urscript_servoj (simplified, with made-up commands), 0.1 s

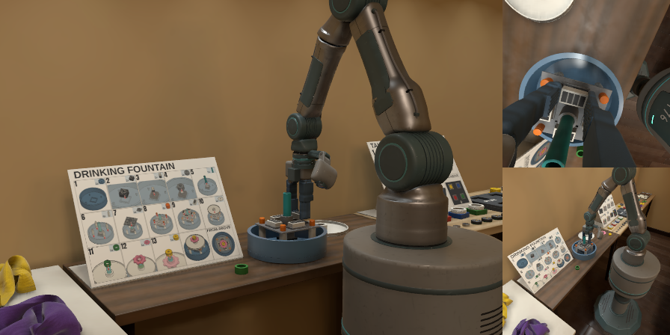R joints 12 22 130 1 29 -92, 421 -80 108, -1 1 -100, -98 18 1, 41. Torso joints 180. Base. Camera -619 1073 470, 73 -67 -14, -68 -74 -1
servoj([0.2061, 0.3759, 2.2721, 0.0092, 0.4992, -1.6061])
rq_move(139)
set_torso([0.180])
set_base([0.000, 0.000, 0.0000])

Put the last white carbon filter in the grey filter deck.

servoj([0.2064, 0.3732, 2.2825, 0.0092, 0.4803, -1.6152])
rq_move(147)
set_base([0.000, 0.000, 0.0001])
